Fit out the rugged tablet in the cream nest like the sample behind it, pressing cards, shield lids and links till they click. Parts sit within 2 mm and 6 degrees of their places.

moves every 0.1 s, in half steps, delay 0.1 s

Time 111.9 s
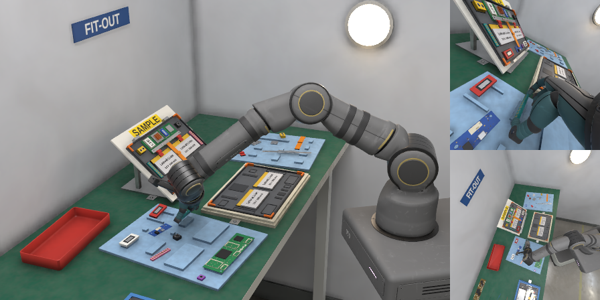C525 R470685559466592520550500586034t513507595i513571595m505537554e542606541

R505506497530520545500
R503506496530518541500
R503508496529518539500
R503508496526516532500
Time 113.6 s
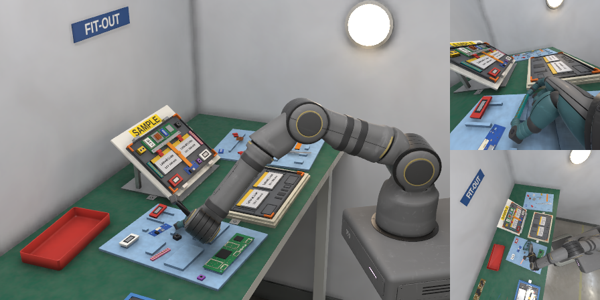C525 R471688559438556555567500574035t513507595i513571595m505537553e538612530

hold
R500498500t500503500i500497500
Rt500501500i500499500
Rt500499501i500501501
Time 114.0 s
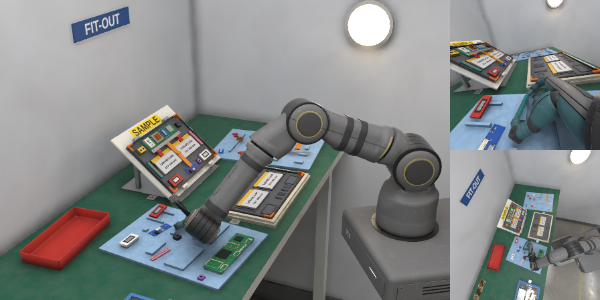C525 R471688559438556555567500574035t513507595i513571595m505537553e539612530

R500498500t500498502i500502502
Rt499498503i500502503
R500496502t500497504i500502504
Rt501495507i500507509m500499503
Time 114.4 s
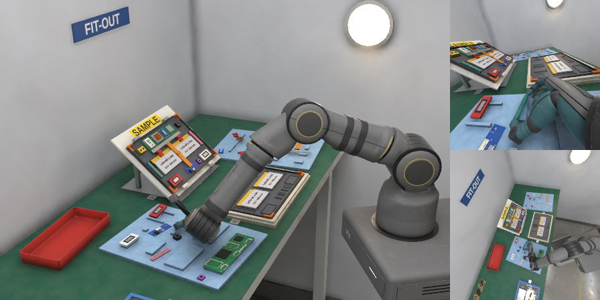C525 R471688559438556555567500574038t513505596i513574597m505537553e539611530

R500494502t502493507i500504508m500500505
R500492500t501495505i500505504m500500505
R502486500t499497502m500500505
R502482500m500500504
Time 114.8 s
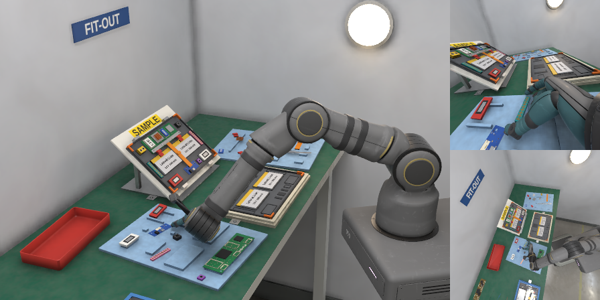C525 R471686559438556555567500574049t514497604i513581605m505537558e539610530

R500478500m500500503
R498482500m500500502
R500486502
R500492502
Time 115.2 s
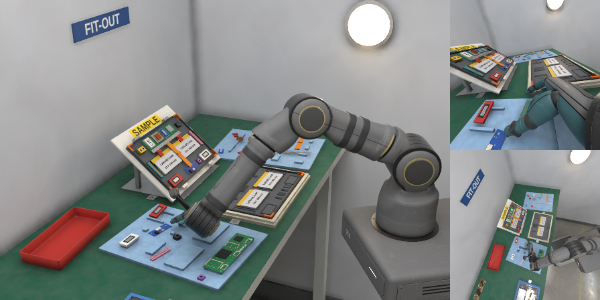C525 R471683559438556555567500574050t513497605i513582605m505537562e540609530

hold
hold
R500498502498494498500t500501499i500498498
R500498502495486495500t500505496i500491490
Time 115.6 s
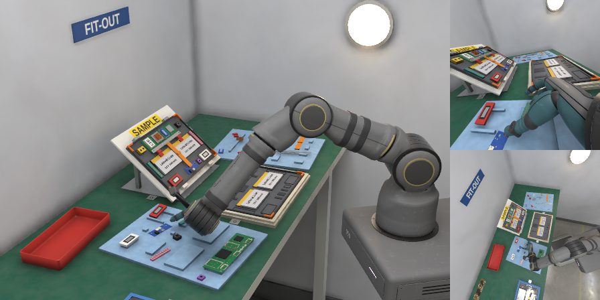C525 R471683560438556555566500575049t513497605i513581605m505537562e540608531

R502496502490472488500t500510490i500488487
R503496505486460481500t500511487i500490489
R503496507485450474500t500510489i501491494
R501496506486444471500t501509494i501490498
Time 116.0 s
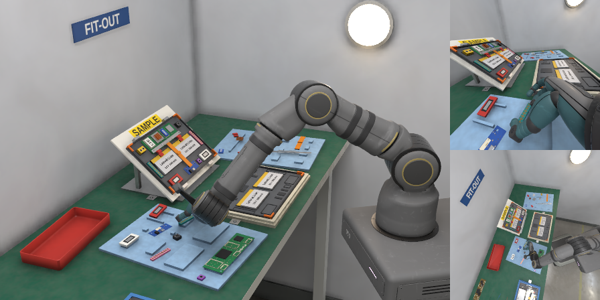C525 R471682560435564540552500585032t513508594i513568593m505537562e543603533

R499496504488442469500t501510498i501490500
R499496504490440467500t501512499i501489500
R497496504493440466500i501495500
R497496505495440464500t501506500i501495500
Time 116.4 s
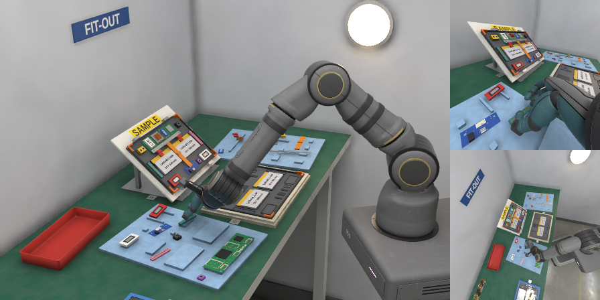C525 R471682559441581508514500599012t514522591i514555592m505537562e552592540

R495496503499442465500t501504500
R495496503503442466500t500495500i501496499
R495496503507440467500t500497500i500499500
R496498501509440467500t500502500
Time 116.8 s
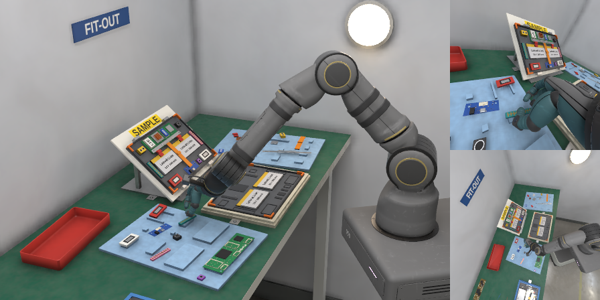C525 R471682559458590493482500598009t514522591i515552592m505537562e556590543

R496498501511440467500t500502499i500499499
R496498499514442470500t500501500i500501500
R494498499516446473500t500500499i500500499
R496500497517450477500t500503499i500498499m500500499
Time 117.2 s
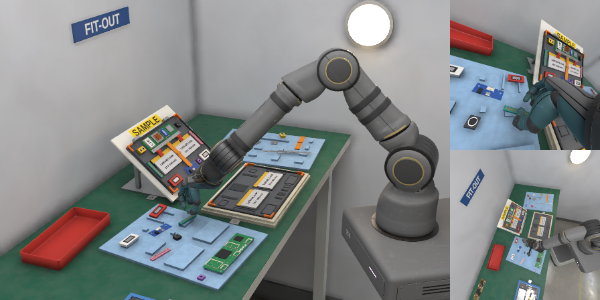C525 R471682559480597488448500585008t514524590i515552591m505537562e558589547

R496508499514460482500t500501500i499500500m500500501
R498514500511468486500t500502500i500498500m500500499
R498518500508478491500t500501501i500502501m500500501
R500518500505486495500
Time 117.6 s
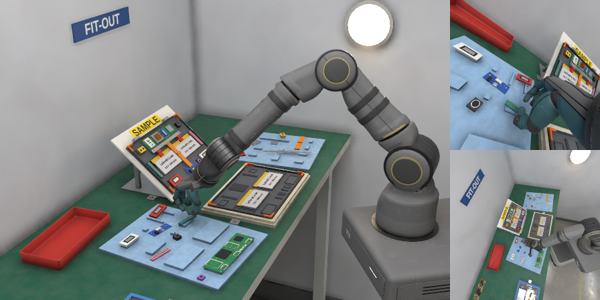C525 R470684559493600493429500570006t514525590i515551591m505537562e557590550

R500514500
R500510500502496498500
hold
hold
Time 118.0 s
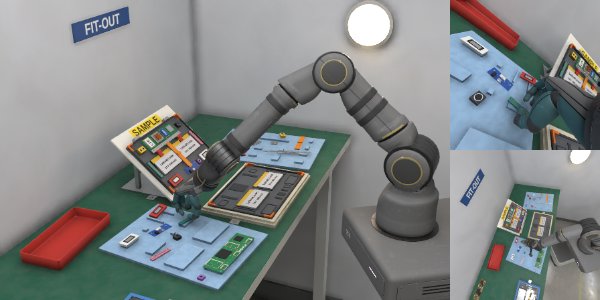C525 R471686559495600495425500567006t515526591i515553592m505537563e556591550

hold
R500500500
R500504500
R500508498
R500512498
R500514500
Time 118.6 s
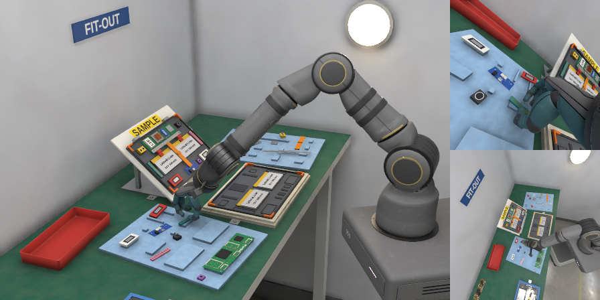C525 R471687559495600495425500567006t515526591i515553592m505537563e556592550

R500510500
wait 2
Rt500501500i500499500
Rt500505500i500495500
hold
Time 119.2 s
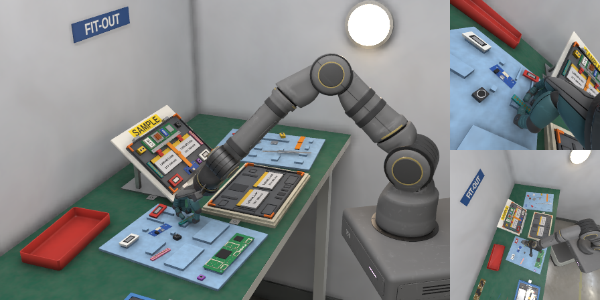C525 R471689559495600495425500567006t515526591i515553592m505537563e555593550

Ri500495500
Rt500500499
Ri500498499m500500499
Rt501502498i501497498m500500497
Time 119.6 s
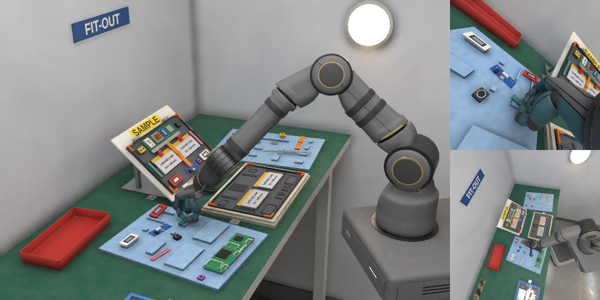C525 R471689559495600495425500567001t514530591i515549592m505537563e555593550

R500494500
R500484500t501504498i501496498m500500497
R504472503498504500500m500500497
R511464504498512500500t500505498i500495498
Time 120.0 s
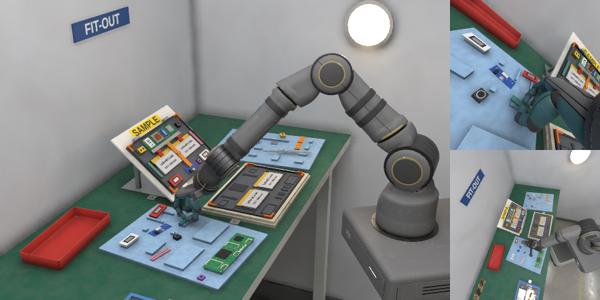C525 R471688559495600495425500566000t515529590i516548591m506537560e555592550

R525466509500526500500m500500497
R538476512500540498500i501495498
R550486514500550498500m500500497
R558494516500558500500
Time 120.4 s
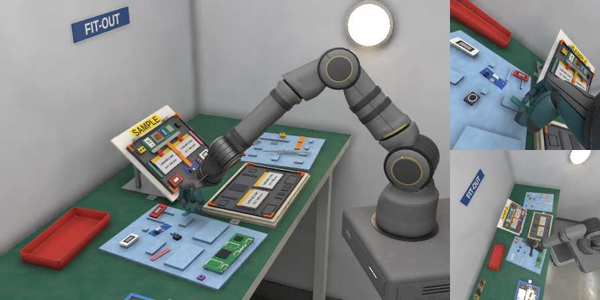C525 R474682560495600495435500576000t515529590i515548592m506537556e559589549

R561498519500562500500
R561500519500562500500m500501498
R561500519500562498500
R561500519500562498500
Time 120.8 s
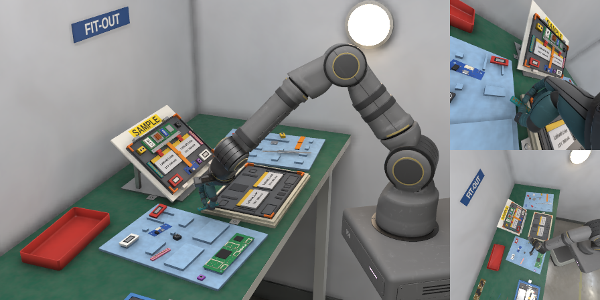C525 R486681563493600497471501596001t515529590i516547592m506537554e561586545

R560500518500564498500
R560500518500562498500
R558500518500560498500
R554500517500554498500
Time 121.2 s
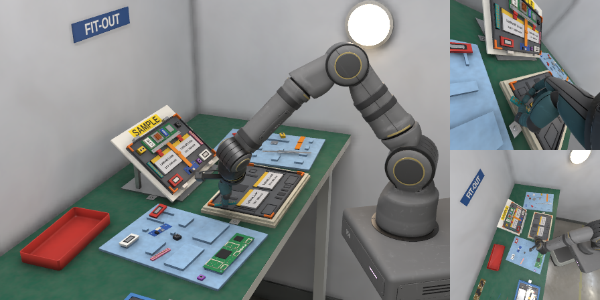C525 R496681566493600500506501600001t515529590i516547592m506538553e562585545

R544508513500546500500
R534518511500536500500
R523522507500524500500
R515522505500516498500
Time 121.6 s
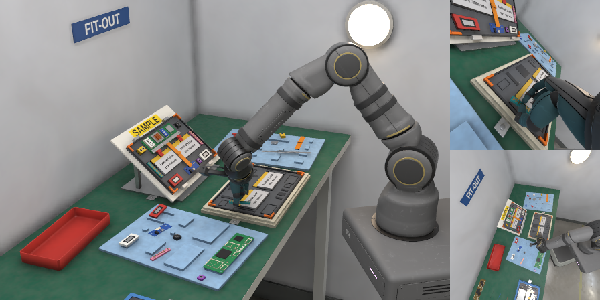C525 R505683569493600502537501593001t515529590i516547592m506538553e561586545

R507516504
R504510503500506500500
R502506502
hold
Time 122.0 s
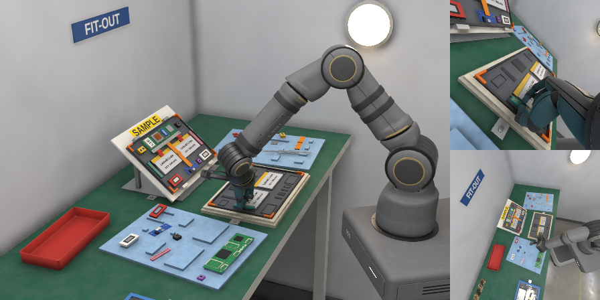C525 R507686570494600503542500591001t515529590i516547592m506538553e560587546

hold
hold
R500500500500502500500
R498500500500508500500
R498500500500512498500
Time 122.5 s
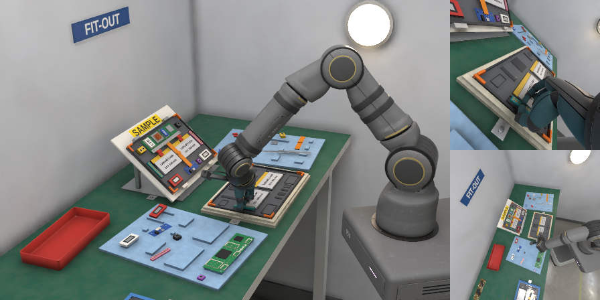C525 R507686570493600503543500590001t515529590i516547592m506538553e559587546

R496500499500512500500
R498500500500508500500
R500506500
R500510500
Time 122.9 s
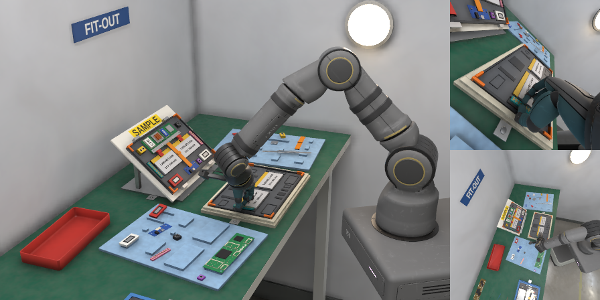C525 R507686570494600503549500587001t515529590i516547592m506538553e558588546

R498514500
R498512500
hold
R500500500
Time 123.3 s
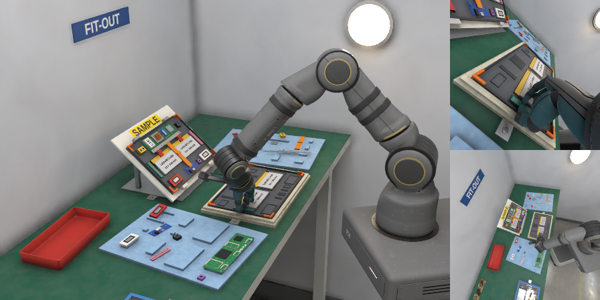C525 R507688570494600503549500587001t515529590i516547592m506538553e557589546

Rt501505498i500495497
hold
hold
hold
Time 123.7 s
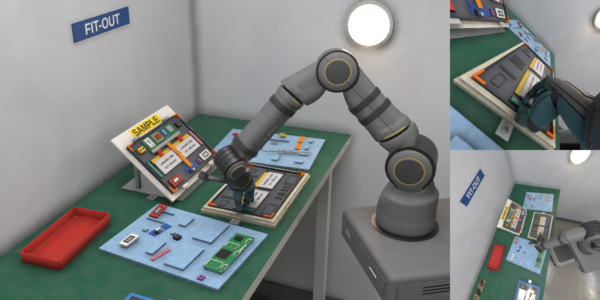C525 R507688570494600503549500587001t515529590i515547592m506538553e557589546

hold
R500498500t501502499i501498499
Rt500500499i500499500
R500496500t500499500i500501500
Rt500498500i500502500
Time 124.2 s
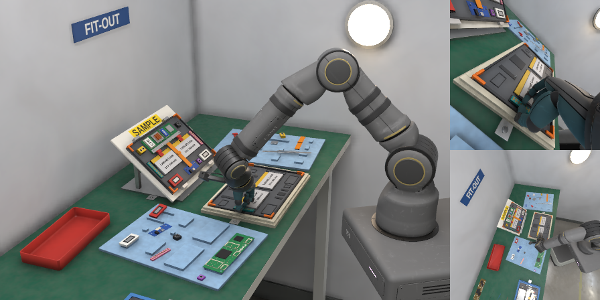C525 R507688570494600503549500587001t515528590i515547592m506538553e557589546

R498492500
R498488500t500499500i500503500m500499504
R498480502i499502500m500499506
R500476502t500501500m500498506
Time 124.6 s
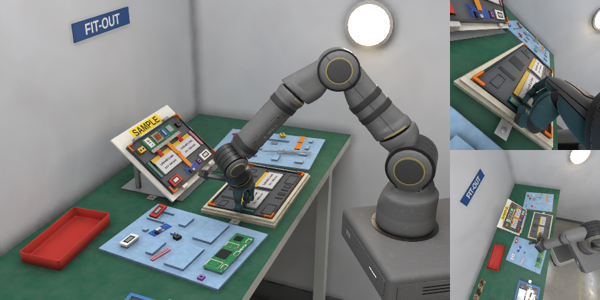C525 R506686570494600503549500587004t515527590i515550592m506537556e558588546

R500476500m500500505
R500480500m500500504
Rm500500502
Rm500500502
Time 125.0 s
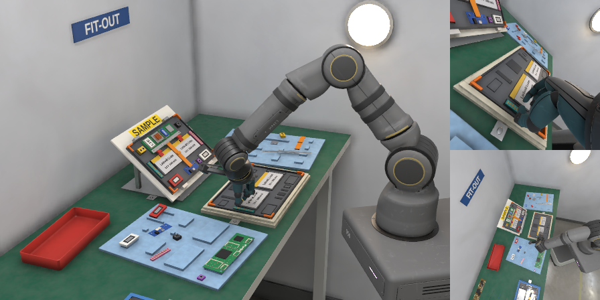C525 R506682570494600503549500587003t515528590i515551592m506536561e560587545

hold
hold
B501503500
B505513500
B511528501
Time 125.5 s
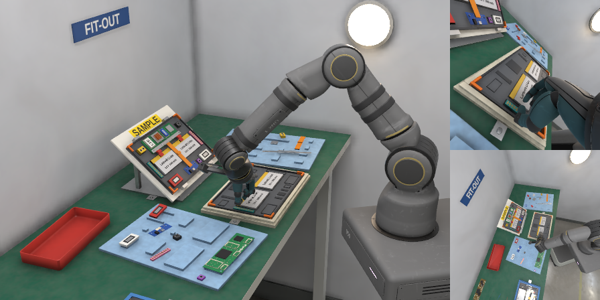C525 R506682568494600503549501587003t515528590i515551592m506536562e560587543

B516541501
R499498494 B520549501
B522553501
B522554501
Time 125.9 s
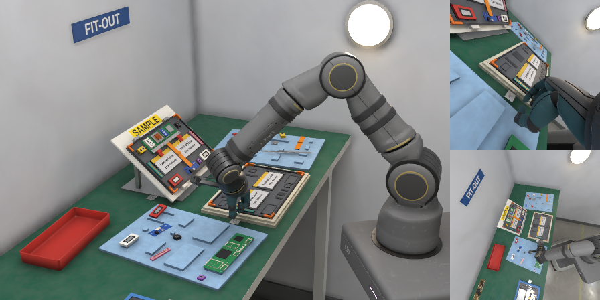C525 R501682547494600503549500587003t515528590i515551592m506536562e555586522

B519549501
B515540501
B511527501
B506513500
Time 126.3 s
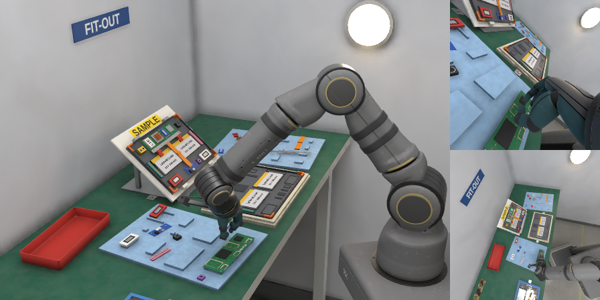C525 R497682529494600503549500587003t515528590i515551592m506536562e551586507

hold
hold
hold
hold
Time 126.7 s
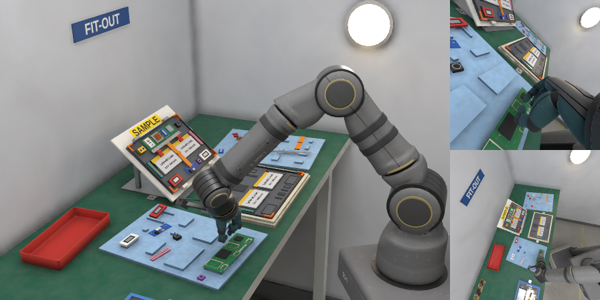C525 R497682527494600503549500587003t515528590i515551592m506536562e550587503

hold
hold
R497500493502500502500t499495500i499505500
R497500487503500505500t499490501i499510500
R495500476505502507500t499489502i499511500
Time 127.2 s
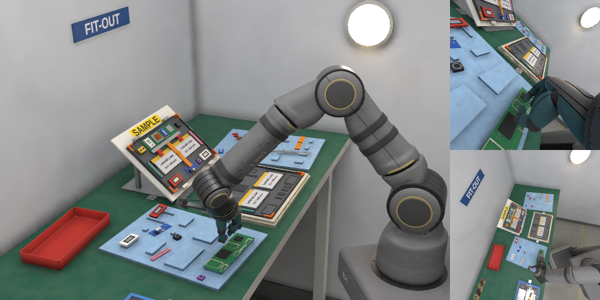C525 R496682527494600503549500587004t515527590i515552592m506536562e550586503

R491502472504502509500t499492501i499507500
R491506472505502507500t500496499
R493512476503502507500
R495516483503502505500t500500499
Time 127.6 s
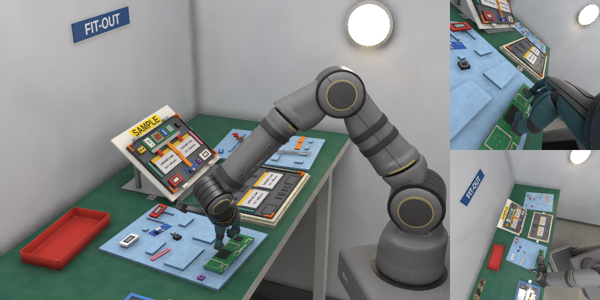C525 R495682523489599506550500587020t514517591i514562592m506536562e550586501

R496516491
R499514496
R498508498
hold
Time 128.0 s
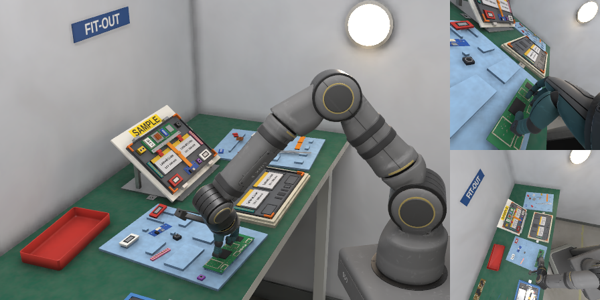C525 R494686520487599508550500586020t514517590i514562592m506536562e548588500

R500502500
hold
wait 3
R500504502
R500508502
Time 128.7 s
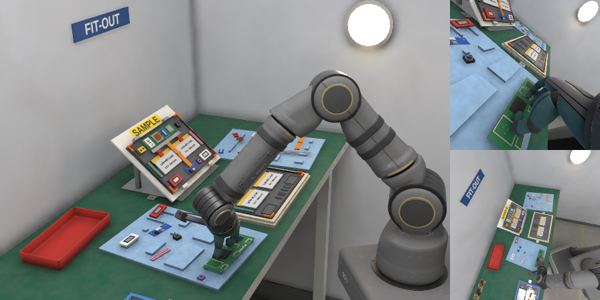C525 R494686520487599508550500586020t514517590i514562592m506536562e547588500

R500512502
R500514500
R500514500
R500510500
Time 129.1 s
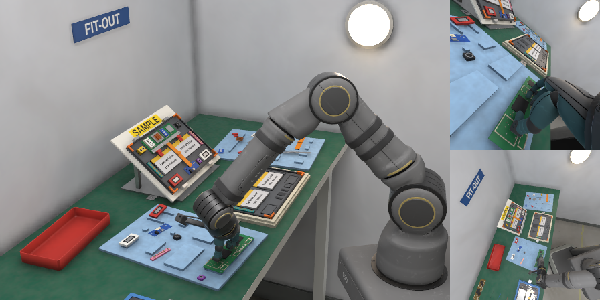C525 R494689520487599508550500587020t514517590i514562592m506536562e546589501

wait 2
Rt500503500i500497500
Rt500505500i500495500
hold
Rt500499500i500499500
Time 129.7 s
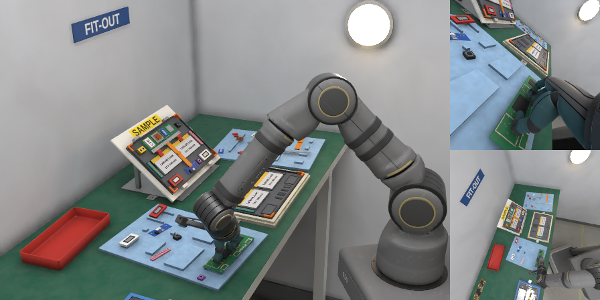C525 R494689520487599508550500586017t514518590i514560591m506536562e546589501

Rt500501499i500498499m500500499
Rt500504499i501495498m500500497
Rt500505499
Ri501494499m500500497
Rt500505499m500500497
hold
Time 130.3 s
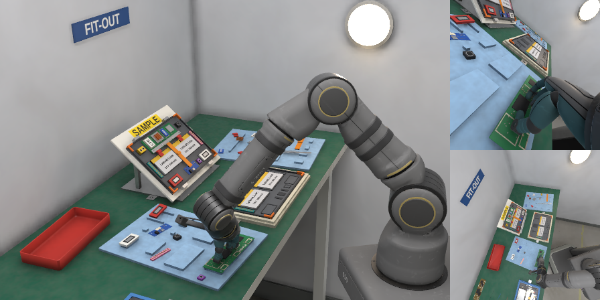C525 R494689520487599508550500586017t514518590i514560591m506536559e546589501

Rm500500497
R498492500
R498480500
R500466500m500500498
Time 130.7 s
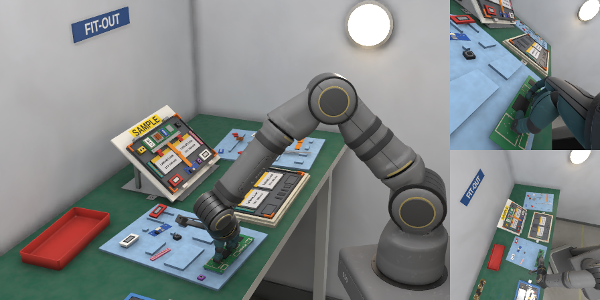C525 R494689520487599508550500586017t514518591i514559592m506536556e546589501

R501460504
R503468517500498500500
R503482535m500501498
R507494567500498500500
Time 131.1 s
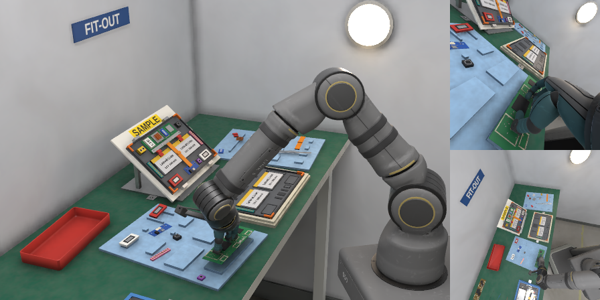C525 R494683521487599508550500587017t514518591i514559592m506536554e550586500

R509498598500498500500
R512498621500496500500
R512498631500496500500
R513500635502496500500
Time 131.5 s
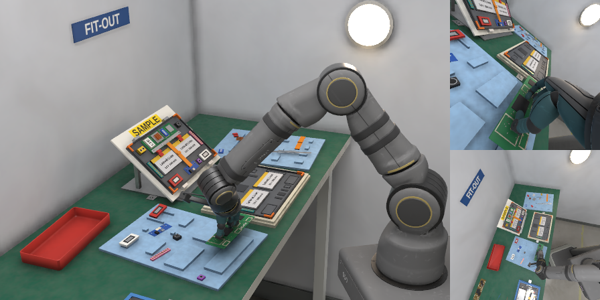C525 R496682536487599507549500587017t514518591i514559592m506537553e552586505

R515500636502496500500
R515500636502494500500
R515498636
R513498637500496500500
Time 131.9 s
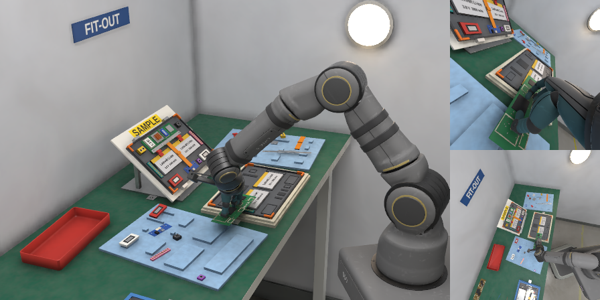C525 R499682560487599507546500589017t514518591i514559592m506537553e553587512

R514498633500496502500
R513500625
R512500611502496500500
R509502588502496500500
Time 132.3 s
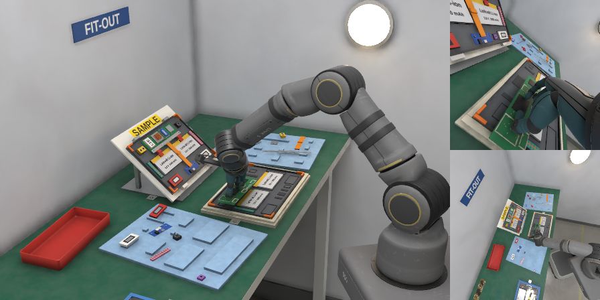C525 R502682587486599506544501590017t514518591i514559592m506537553e554594524

R505504566
R503508546
R502512529
R501512515
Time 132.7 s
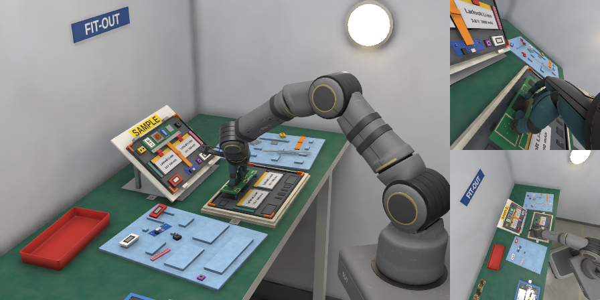C525 R503683598486599506542500591017t514518591i514559592m506537553e554597528

R500508508
hold
hold
hold
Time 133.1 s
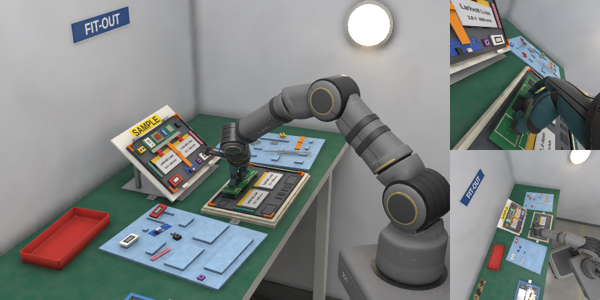C525 R503685600486599507543500590017t514518591i514559592m506537553e553599529

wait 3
R498504500
R498508500
R498512500
R500512498
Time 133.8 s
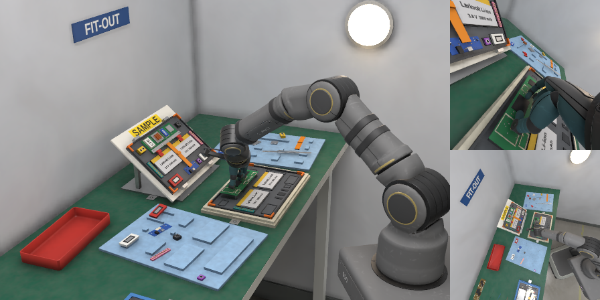C525 R503686600486599507543500590017t514518591i514559592m506537553e553599529

R500512498
R500512498
R500512500
R500510500
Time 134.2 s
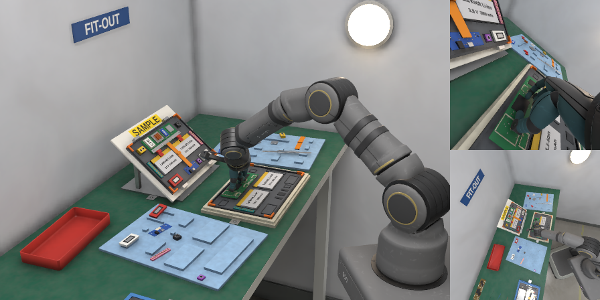C525 R503688600486599507543500591017t514518591i514559592m506537553e552600530

hold
R500498500
hold
hold
hold
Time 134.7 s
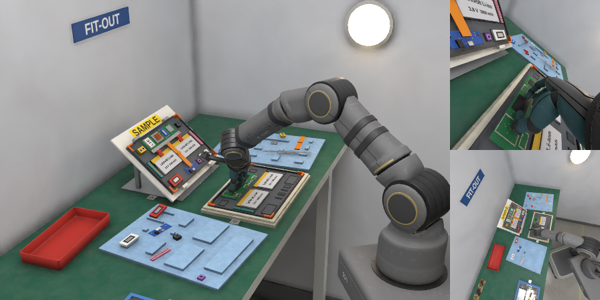C525 R503688600486599507543500591017t514518591i514559592m506537553e552601530

hold
hold
Rt500503499i500497499
Rt500501500i500499500
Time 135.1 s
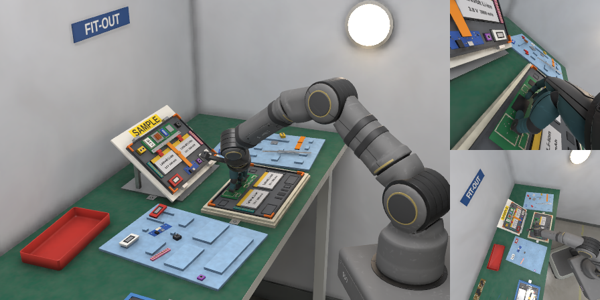C525 R503688600486599507543500590017t514518591i514559592m506537553e552601530

R498496500t500499500i500501500
R498494500t500498500i500502500
R500488500t500497500i500503500
R500484498500498500500i500504500m500499504
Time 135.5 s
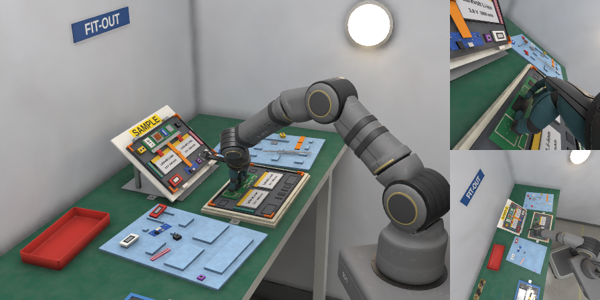C525 R503688600486599507543500590019t514517591i514561592m506537553e552601530

R497474483500494500500m500500505
R491468463500486500500m500500506
R484474429498472498500m500500505
R480486400498460498500i499500499m500500504
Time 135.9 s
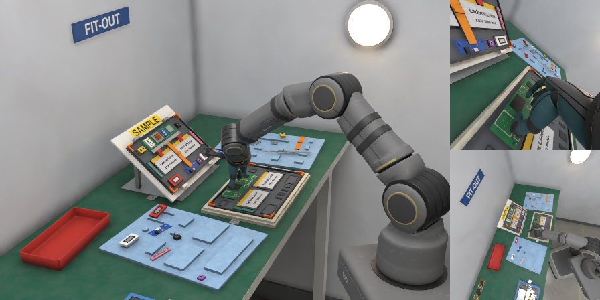C525 R502683597485599506538500593022t514515591i514564592m506537558e554597528

R473496374499450496500m500500503
R471500361499444496500
R470500355499440496500
R469500353499440496500
